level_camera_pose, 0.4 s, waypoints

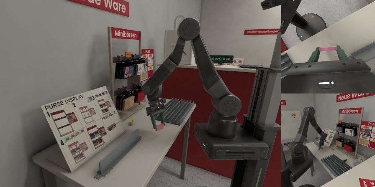R 113 458 869, 21 93 -29, -79 -1 -61, 55. Base. Camera 524, 0 29 96, 100 -1 0
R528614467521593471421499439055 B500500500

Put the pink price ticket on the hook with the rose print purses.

R525596483507593465402499478046
